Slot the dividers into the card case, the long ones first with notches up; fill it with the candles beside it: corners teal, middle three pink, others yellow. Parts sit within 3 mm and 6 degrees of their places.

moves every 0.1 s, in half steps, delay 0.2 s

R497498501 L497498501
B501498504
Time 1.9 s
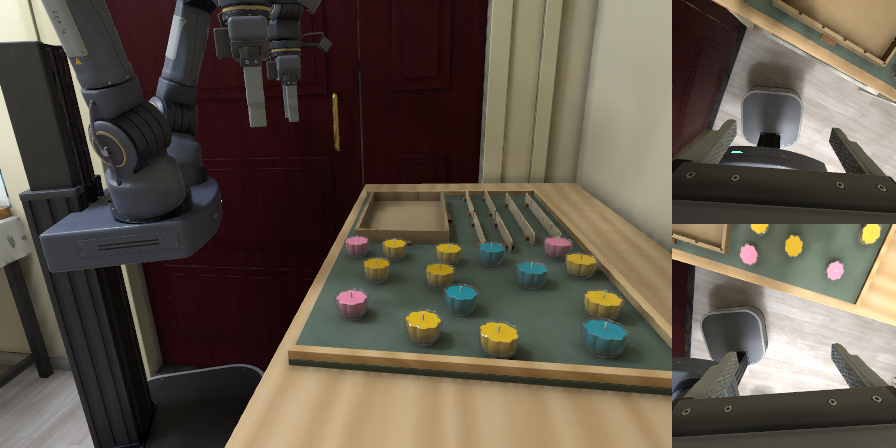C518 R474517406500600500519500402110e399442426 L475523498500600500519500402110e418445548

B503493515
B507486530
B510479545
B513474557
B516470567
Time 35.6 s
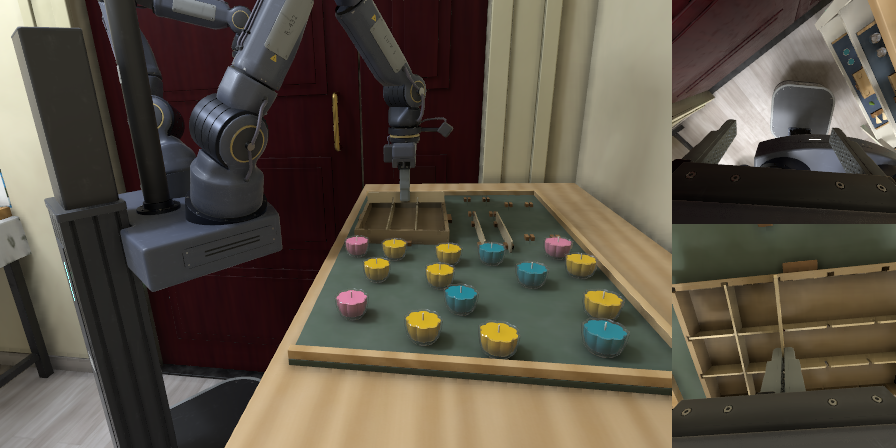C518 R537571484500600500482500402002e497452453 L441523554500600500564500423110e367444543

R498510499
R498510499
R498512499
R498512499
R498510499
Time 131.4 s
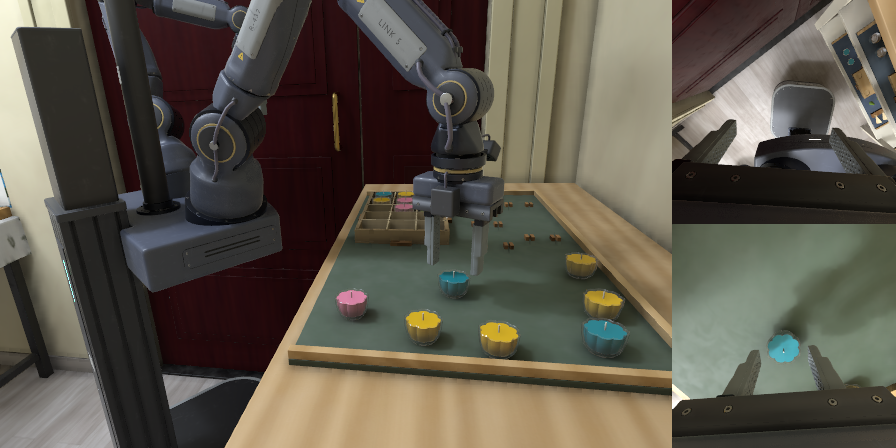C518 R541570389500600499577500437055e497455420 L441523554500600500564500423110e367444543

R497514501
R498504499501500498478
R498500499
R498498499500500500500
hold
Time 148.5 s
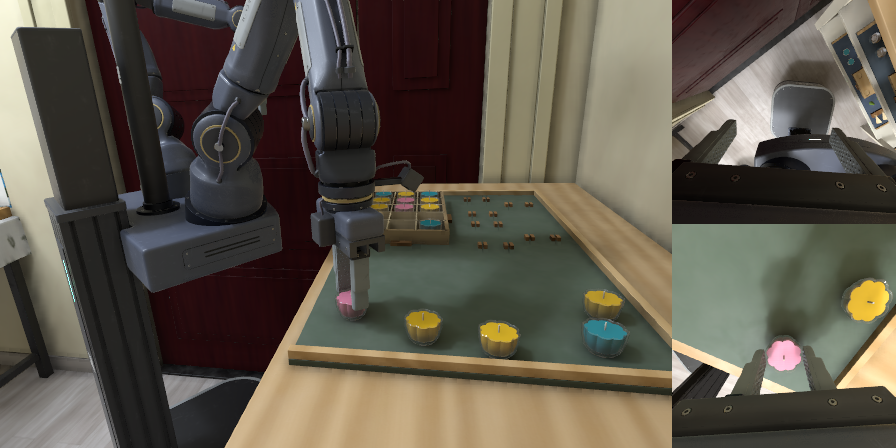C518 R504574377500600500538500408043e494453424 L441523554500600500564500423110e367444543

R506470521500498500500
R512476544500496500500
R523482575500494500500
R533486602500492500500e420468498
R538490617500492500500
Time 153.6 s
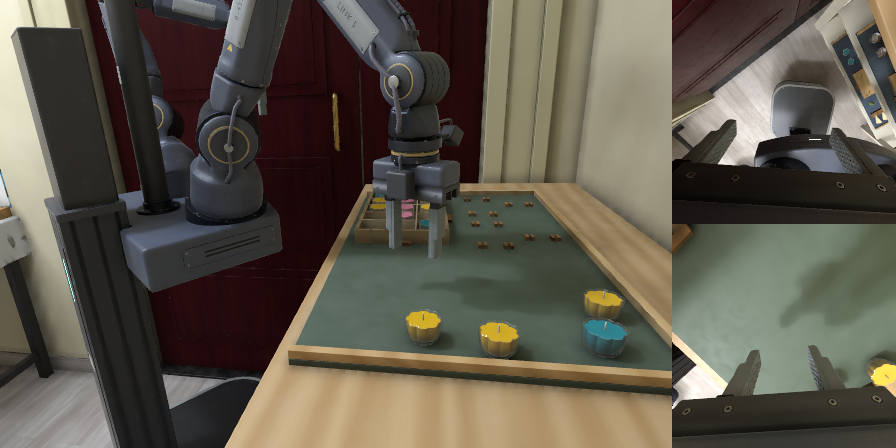C518 R527564385500600500577500436055e491451425 L441523554500600500564500423110e367444543

R489516408498490499500
R490520435498492499500e535536472
R494512468
hold
R497498501
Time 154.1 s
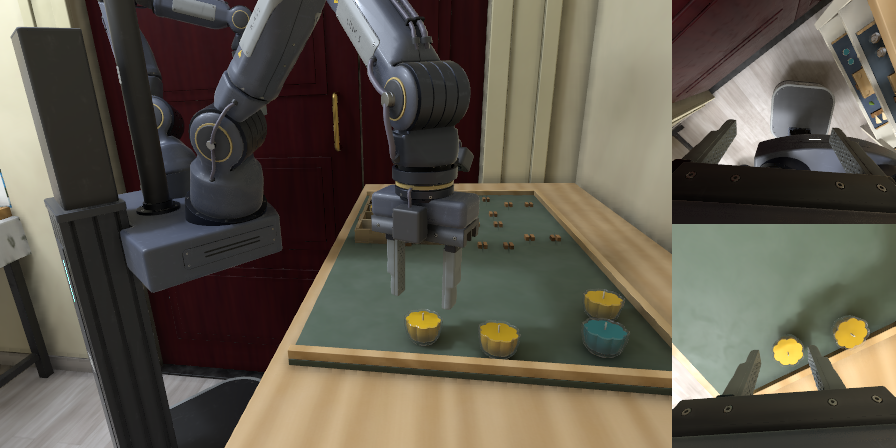C518 R525569362500600500582500443055e501460417 L441523554500600500564500423110e367444543

hold
hold
hold
R499498502
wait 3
R497506501
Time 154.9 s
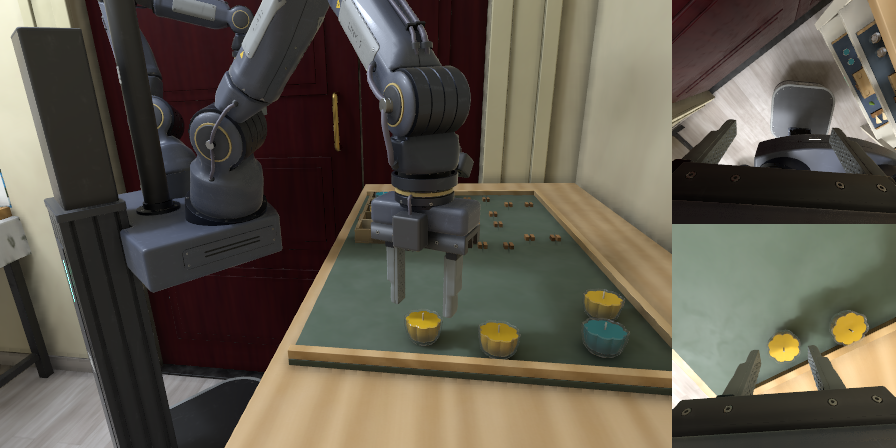C518 R525569361500600500582500443055e501460417 L441523554500600500564500423110e367444543

R497514501
R497520501
R498520499
R498514499
R499506502500500500478
R499500502
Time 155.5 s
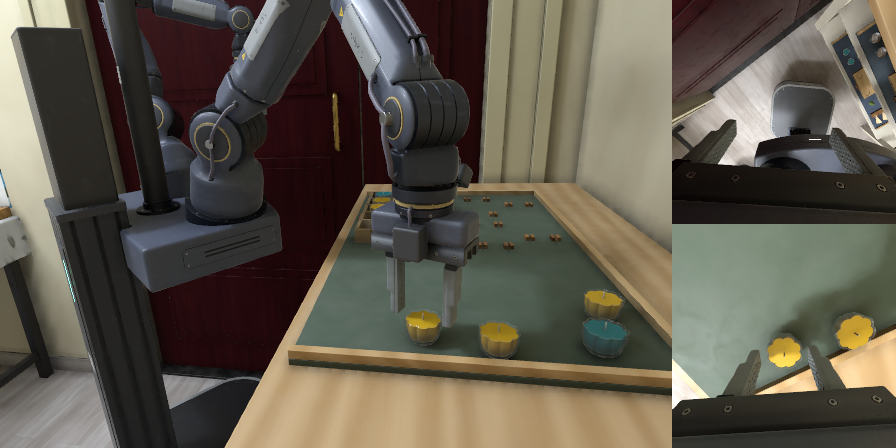C518 R525573361500600500582500443055e503462416 L441523554500600500564500423110e367444543

hold
hold
hold
hold
R498484499
R499470504
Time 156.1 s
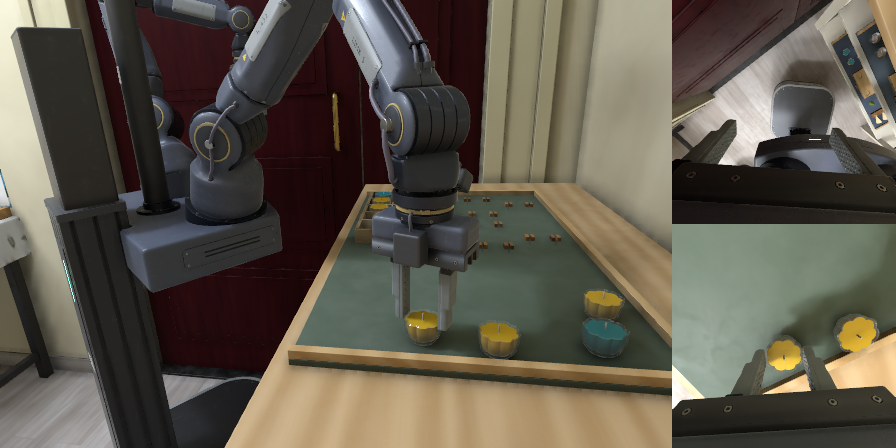C518 R525573362500600500582500443043e504462416 L441523554500600500564500423110e367444543

R501466522
R506472544500504500500
R514476577500508500500
R520480602502512501500
R524484616502512501500
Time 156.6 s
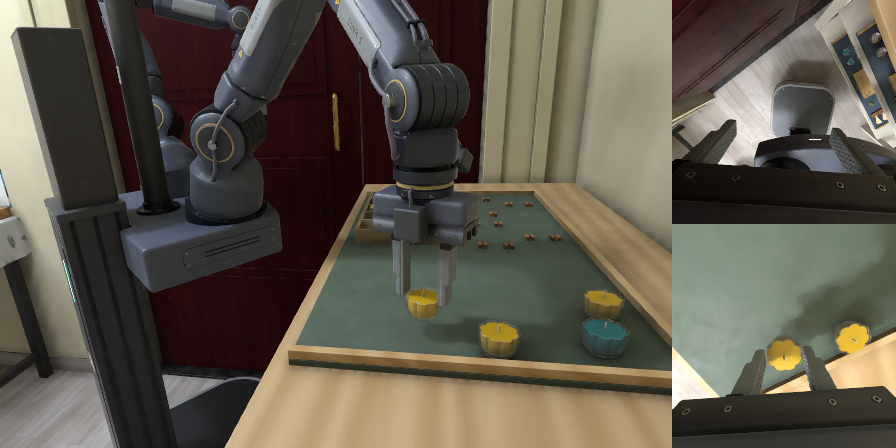C518 R527567370500600500581500441043e498456421 L441523554500600500564500423110e367444543

R525486625500512500500
R524486627500512500500
R524486627500514500500e471478535
R526488623502514501500
R526488627502514501500
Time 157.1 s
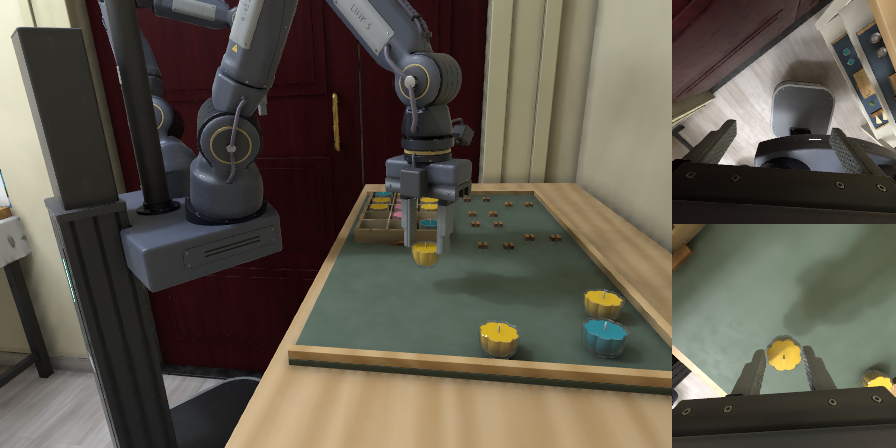C518 R534563401500600499573500432043e488448431 L441523554500600500564500423110e367444544

R525488625502514501500
R526490627500514500500
R525492625501512498500
R526494627501512498500
R525500620503514499500e515508567
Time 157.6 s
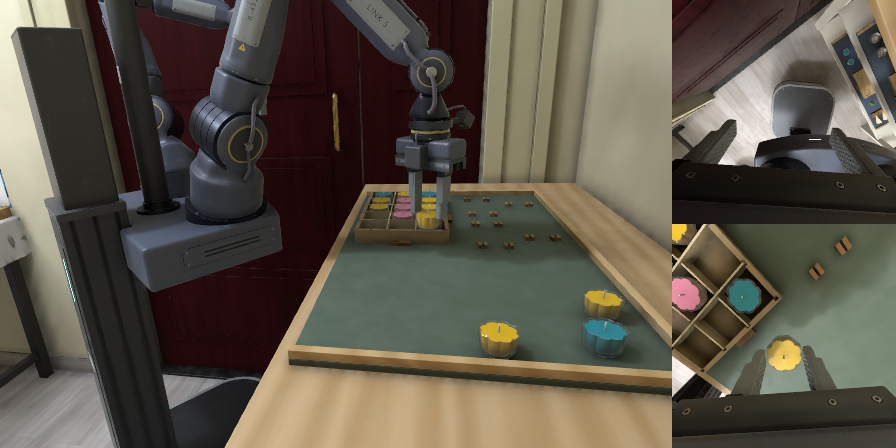C518 R541561434500600499565500424043e487446440 L441523554500600500564500423110e367444544

R523506613502512501500
R517510588500510500500
R511512561500506500500
R505508529
R501502509
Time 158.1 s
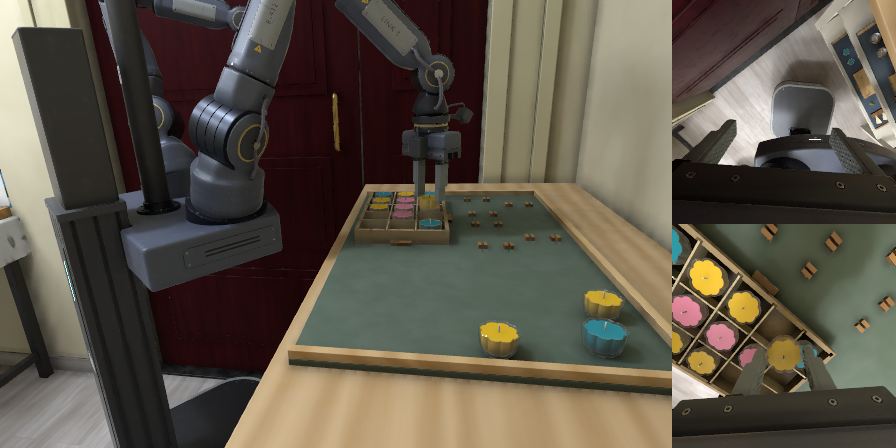C518 R546563459500600499558499418043e491449456 L441523554500600500564500423110e367444543

hold
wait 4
R499498497
hold
hold
hold
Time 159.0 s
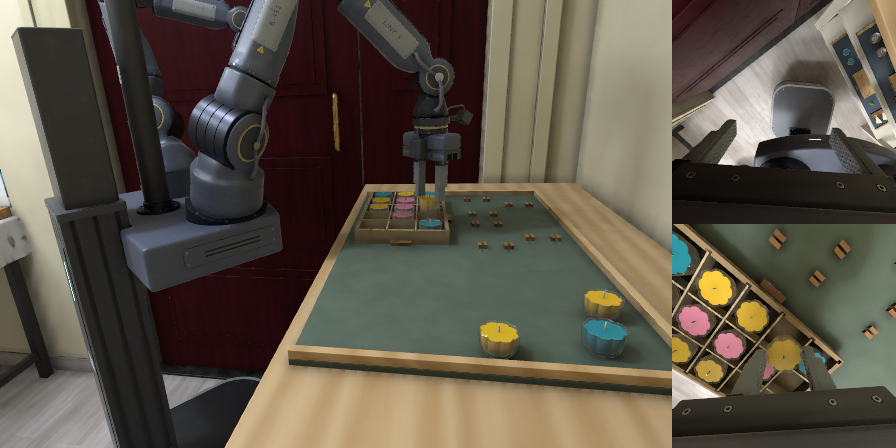C518 R546564460500600500557500418043e492449457 L441523554500600500564500423110e367444543

R498508499
R500518500
R500528500501502498500
R500532500
R499528497
R498522499
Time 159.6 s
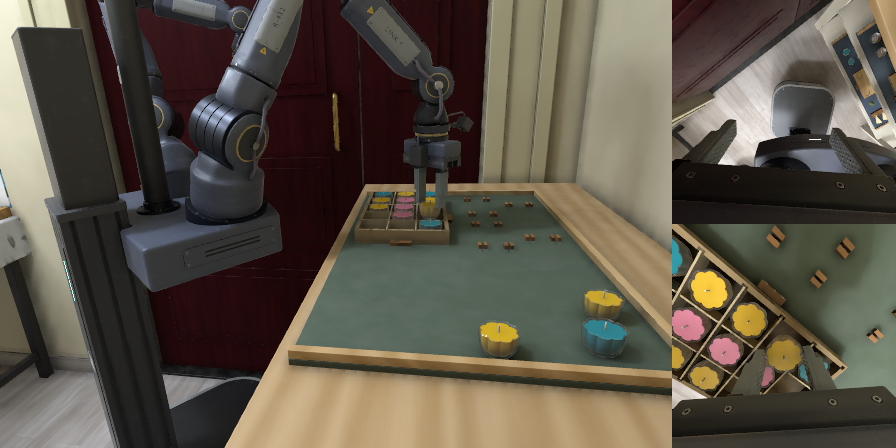C518 R547569460500600500557500418043e495451458 L441523554500600500564500423110e367444543

R498512499
R498504499500500500512
R498500499
hold
hold
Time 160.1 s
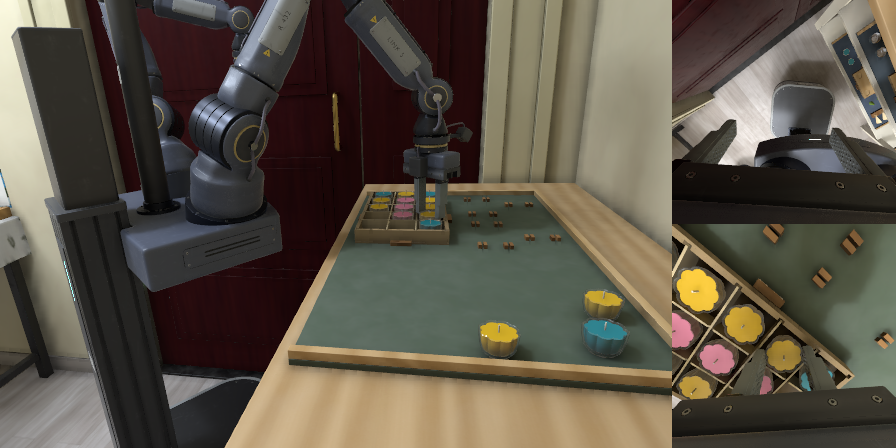C518 R547572460500600500557500418043e497453459 L441523554500600500564500423110e366444543

hold
hold
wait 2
R498478499
R499460496
R506456477502498501500
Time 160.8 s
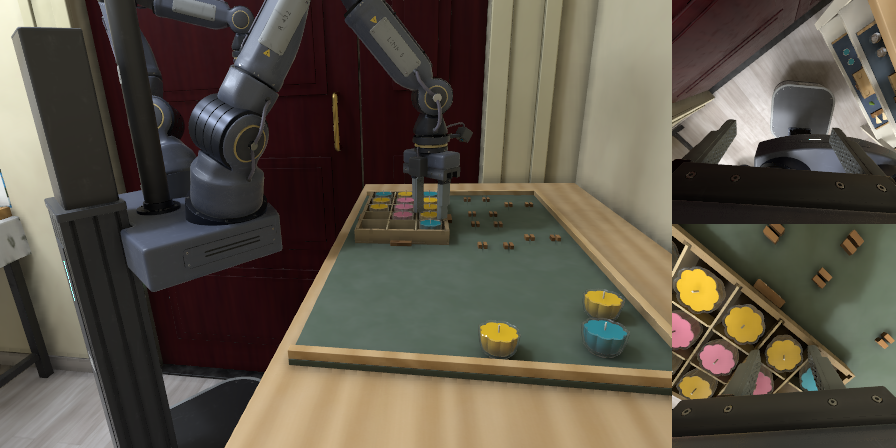C518 R547571460500600500557500418055e496452459 L441523554500600500564500423110e367444543

R517466451500496500500
R533476416500494500500
R544482390500494500500
R550488373500494500500e534518461
R550494371500492500500
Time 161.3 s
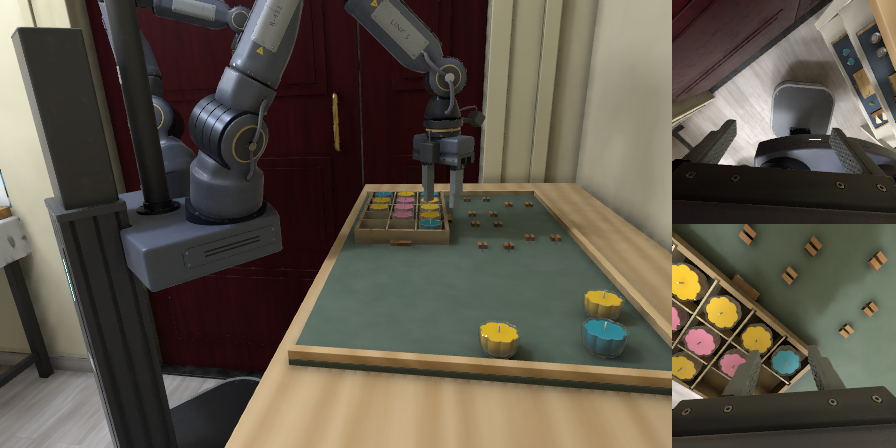C518 R553563445500600500560500420055e496451449 L441523554500600500564500423110e367444543

R550498371500492500500
R549498369500492500500
R549500369498492499500
R550504367498492499500
R551508368501492498500
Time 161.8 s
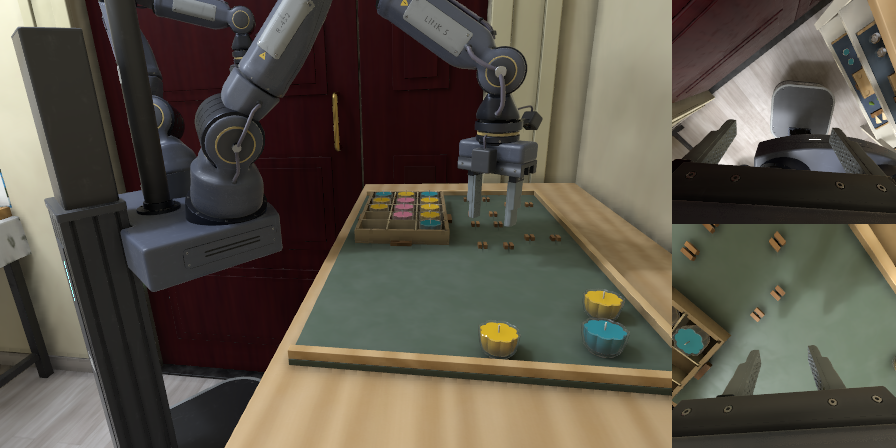C518 R566563412499600500565501424055e508460439 L441523554500600500564500423110e367444543

R551508369501492498500e555574443
R548510373499492497500
R545514380498492499500
R537520403
R524522434501496498500
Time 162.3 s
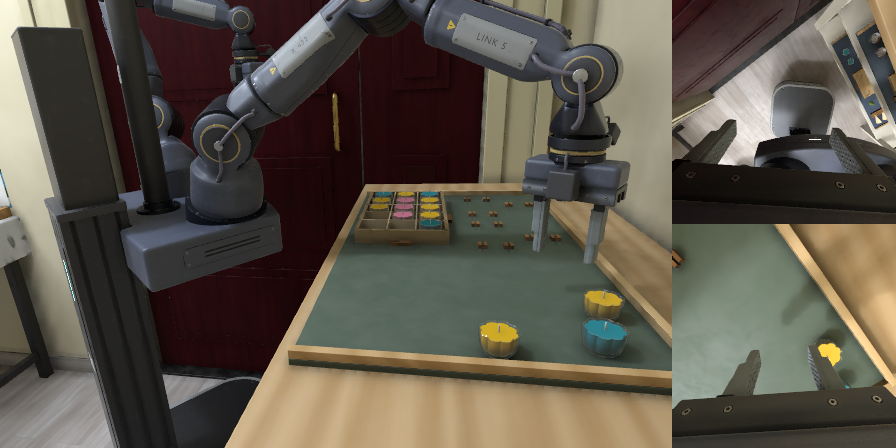C518 R580566378499600500571501429055e522480423 L442523554500600500564500423110e367444543

R512512466
hold
hold
hold
hold
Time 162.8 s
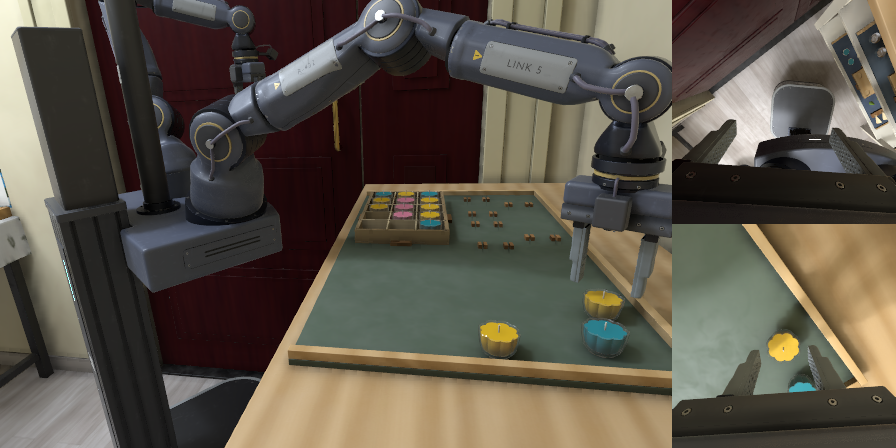C518 R583569369500600501572501431055e524489416 L441523554500600500564500423110e367444543

hold
R499496502
hold
hold
R497498501
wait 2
R496506501498500499500
R496514501
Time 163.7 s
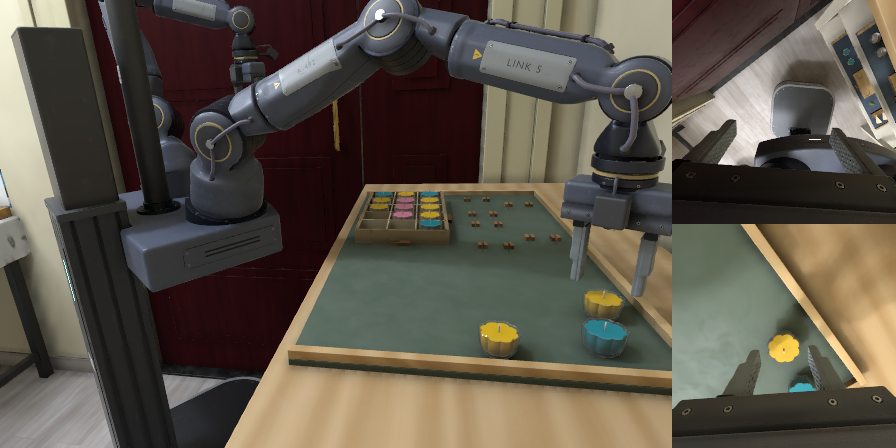C518 R584569370500600501572501430055e524489416 L441523554500600500564500423110e367444543

R496520501
R498518499
R498512499
R498504499500500500478
R496500501
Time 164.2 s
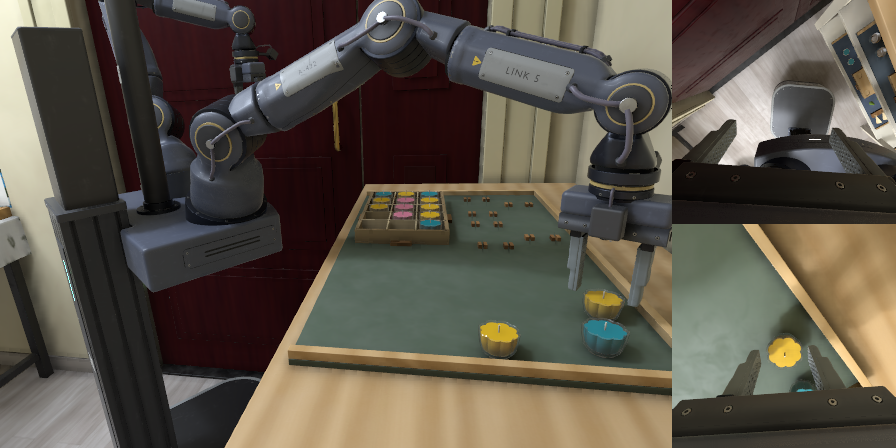C518 R583573370500600500572500431055e525490416 L442523554500600500564500423110e367444543

hold
hold
hold
hold
hold
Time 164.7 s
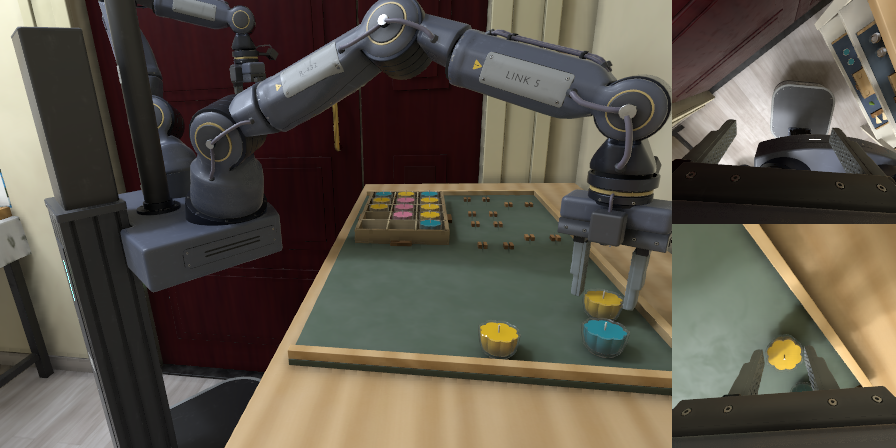C518 R583574370500600500572500430044e525490416 L441523554500600500564500423110e367444543

hold
R498484499
R497470503
R487466519501502498500
R472474539500504500500
R455482565500504500500
R441486586500504500500e465418560
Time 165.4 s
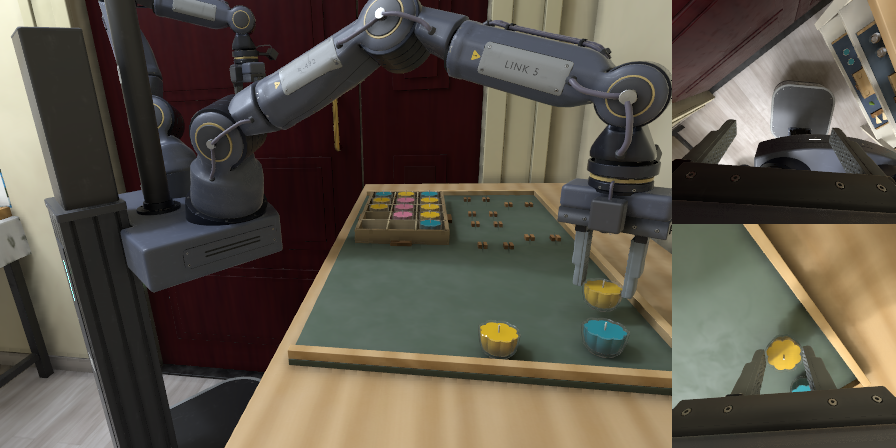C518 R582569372500600500571500430043e523483419 L442523554500600500564500423110e367444543

R430488601500506500500e455416563
R426490606499506502500e449422557
R425492608501506503500e443428548
R427492608502506501500
R426492606500506500500
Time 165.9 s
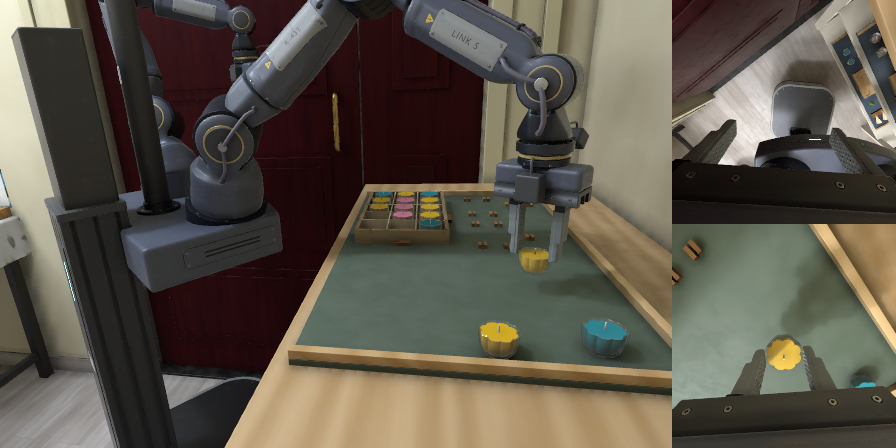C518 R566566396500600500568499427043e510462434 L441523554500600500564500423110e367444544

R425490610500506500500
R425490608501506503500
R425492608501506503500
R428492605500506500500
R427492608500506500500e440470515
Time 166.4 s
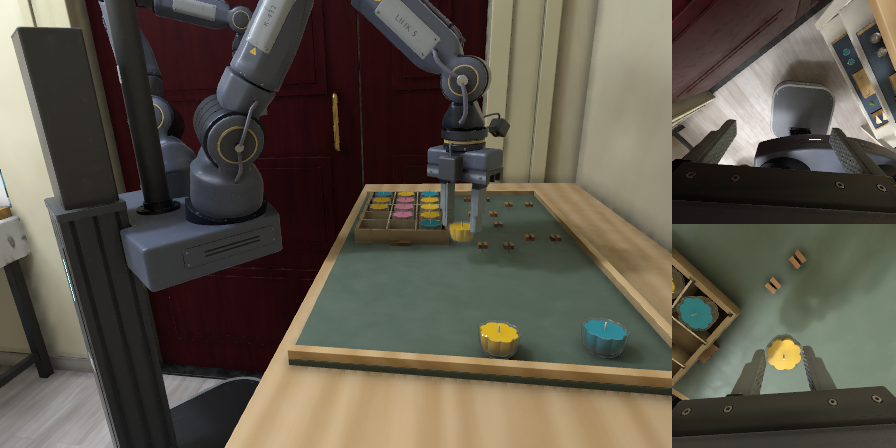C518 R548564423500600500564500423043e493449440 L441523554500600500564500423110e367444544

R427494608502506501500
R428496606502506501500
R429498603500506500500
R436500596500506500500
R446502579501506503500
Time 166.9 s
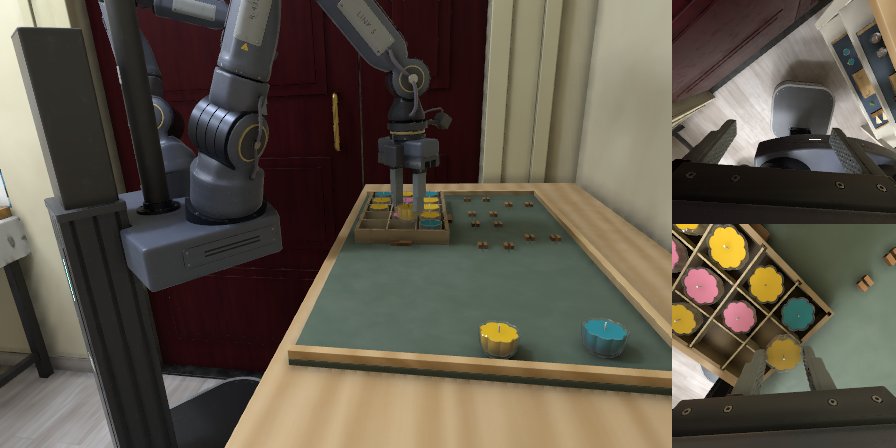C518 R529563451501600500560500420043e480443443 L441523554500600500564500423110e367444544

R462502555
R480500527502502501500
hold
hold
hold
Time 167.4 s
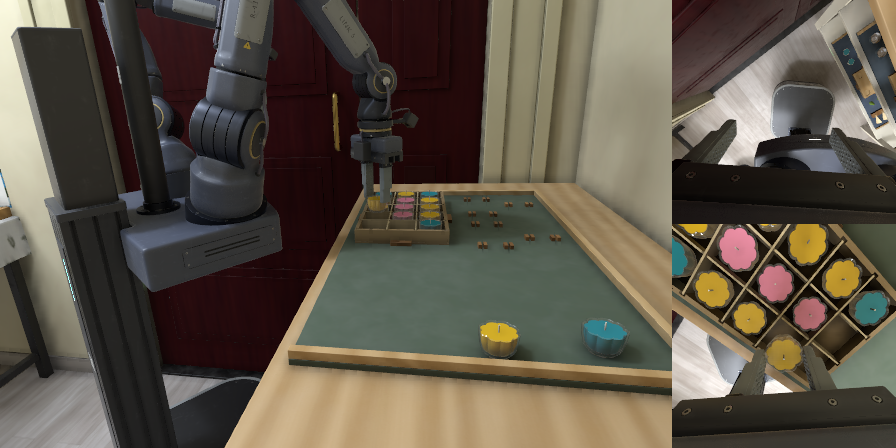C518 R519564466500600500557500418043e477442447 L441523554500600500564500423110e367444544

hold
hold
R501500498
hold
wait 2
R498508499
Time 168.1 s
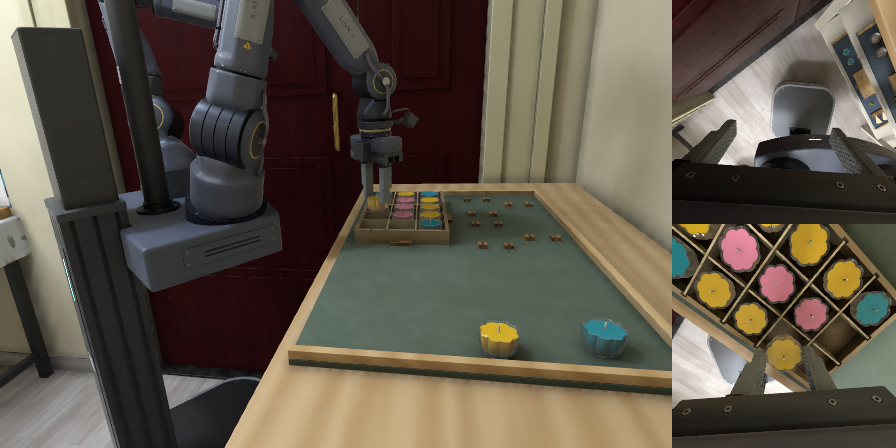C518 R520564466500600500557500418043e477442447 L441523554500600500564500423110e367444543

R496516499
R496526499
R498532499
R498530499
R499522497
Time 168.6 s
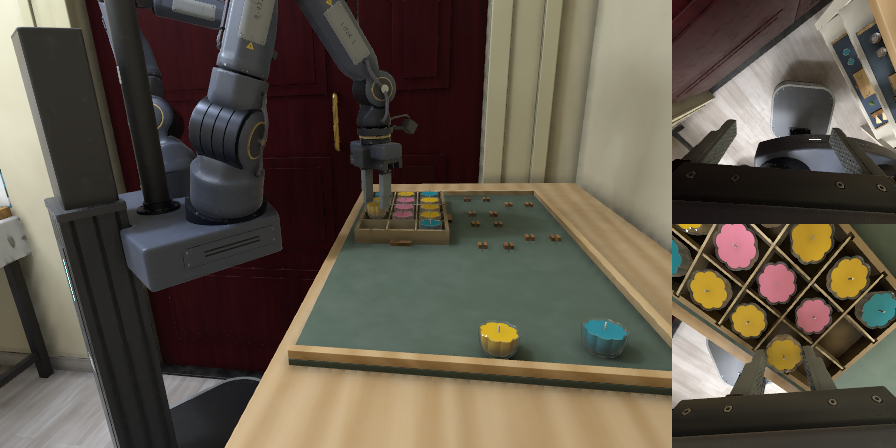C518 R520569466500600500557500418043e481444452 L441523554500600500564500423110e367444543

R498512499
R498504499500500500512
R498500499
hold
hold
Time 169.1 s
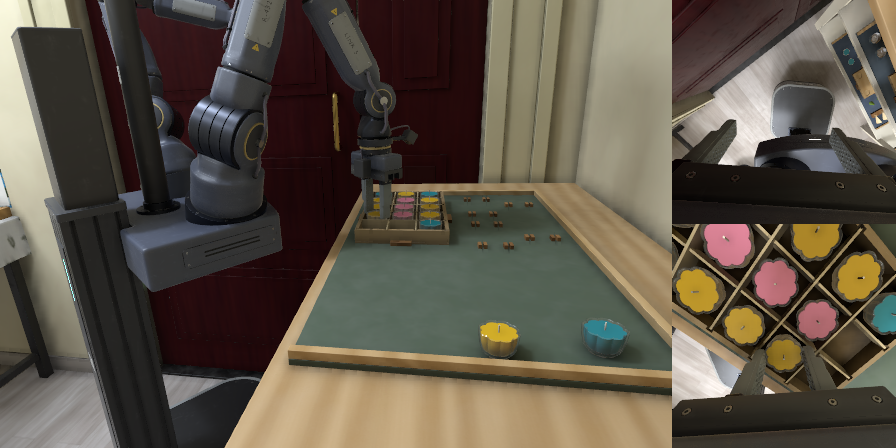C518 R520573466500600500557500418043e484445454 L441523554500600500564500423110e367444543

hold
hold
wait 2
R498478499
R499458496
R503456478e464484462
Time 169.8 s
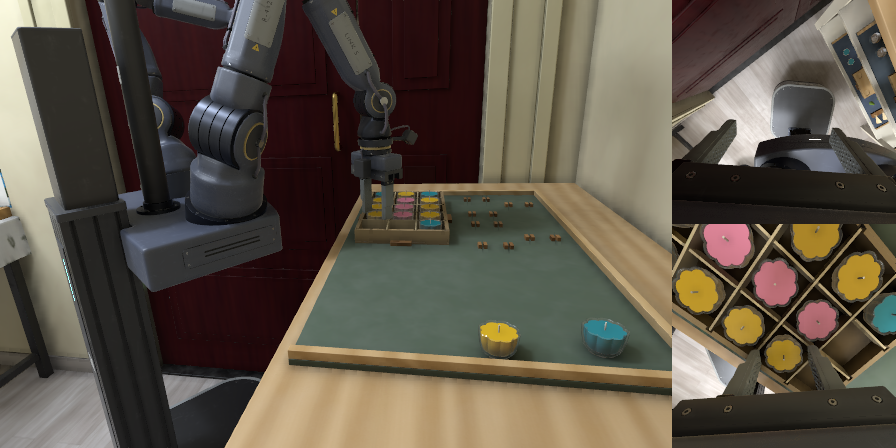C518 R520571466500600500557500418055e483445453 L441523554500600500564500423110e367444543

R507468454
R516478423
R522484398
R526490380498502499500
R525496376
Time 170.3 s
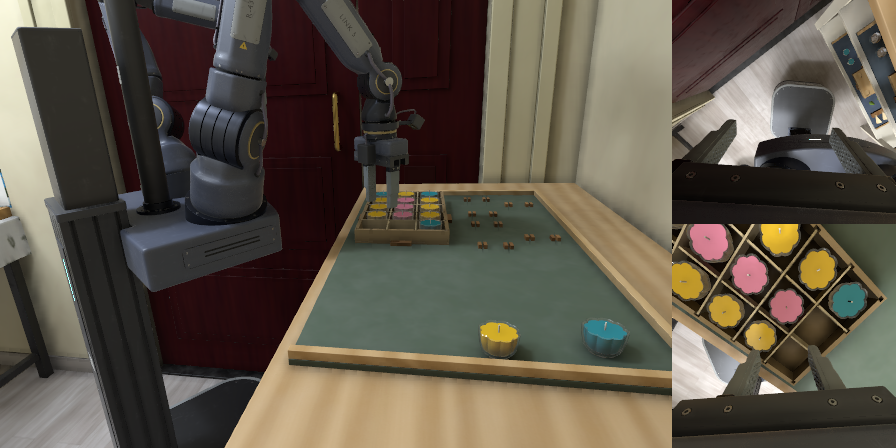C518 R523564451500600500557501418055e477442439 L441523554500600500564500423110e367444543

R526500374498502499500
R526502374
R529502371500502500500
R528502374
R527502372
